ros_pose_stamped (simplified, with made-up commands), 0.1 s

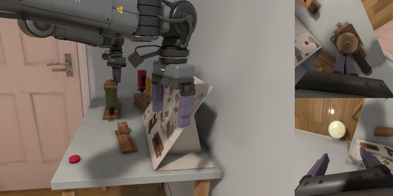R 253 -240 240, 0 0 -100, 0 100 0, 94. L 353 354 192, 0 0 -100, -37 93 0, 8. Base. Camera -11 -576 414, 49 82 -31, 86 -51 2
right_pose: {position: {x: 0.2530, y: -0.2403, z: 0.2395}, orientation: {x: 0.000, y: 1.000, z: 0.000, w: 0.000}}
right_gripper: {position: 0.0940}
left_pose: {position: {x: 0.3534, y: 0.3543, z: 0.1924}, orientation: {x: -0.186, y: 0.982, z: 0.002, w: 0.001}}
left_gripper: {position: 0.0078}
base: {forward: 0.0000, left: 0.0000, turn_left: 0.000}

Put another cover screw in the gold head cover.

right_pose: {position: {x: 0.2530, y: -0.2402, z: 0.2395}, orientation: {x: 0.000, y: 1.000, z: 0.000, w: 0.000}}
left_pose: {position: {x: 0.3533, y: 0.3544, z: 0.1926}, orientation: {x: -0.187, y: 0.982, z: 0.002, w: 0.001}}
left_gripper: {position: 0.0208}
base: {forward: -0.0001, left: 0.0000, turn_left: 0.000}
